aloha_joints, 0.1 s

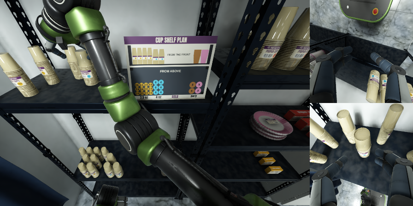R joints -46 84 76 21 -103 116, 570 292 1470, 65 26 -71, 34 -94 -3, 65, tips 0 -42 145, 12 41 146, -12 40 146. L joints -4 -29 123 -21 -93 -80, 292 202 723, 10 -32 -94, -8 94 -33, 43, tips 0 31 145, 12 -29 146, -12 -30 147. Torso joints 579. Base. Head 0 38. Camera 119 2 1597, 79 0 -62, 0 -100 0
[-0.076, -0.511, 2.139, -0.368, -1.620, -1.393, 0.34, 0.000, 0.031, 0.145, 0.012, -0.029, 0.146, -0.012, -0.030, 0.147, -0.811, 1.466, 1.322, 0.369, -1.790, 2.024, 0.52, 0.000, -0.042, 0.145, 0.012, 0.041, 0.146, -0.012, 0.040, 0.146, 0.579, 0.000, 0.000, 0.000, -0.001, 0.663]

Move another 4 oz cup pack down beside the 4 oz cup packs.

[-0.076, -0.511, 2.140, -0.367, -1.620, -1.393, 0.35, 0.000, 0.031, 0.145, 0.012, -0.029, 0.146, -0.012, -0.030, 0.146, -0.785, 1.565, 1.135, 0.372, -1.729, 1.957, 0.52, 0.000, -0.042, 0.145, 0.012, 0.041, 0.146, -0.012, 0.041, 0.146, 0.579, 0.000, 0.000, 0.000, -0.001, 0.664]
